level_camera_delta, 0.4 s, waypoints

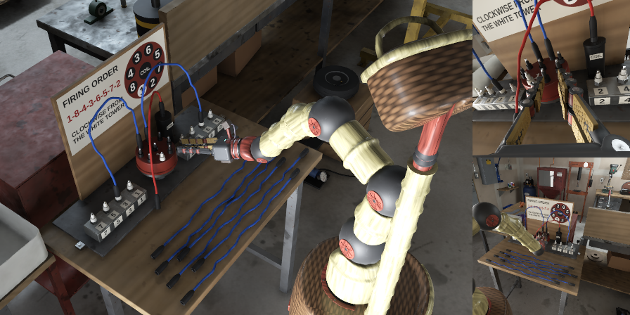R -170 1287 1355, -90 28 33, 41 27 87, 25. Base. Camera 1440, 0 70 71, 100 0 0

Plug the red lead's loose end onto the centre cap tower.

R485565373470495488500 B500500500
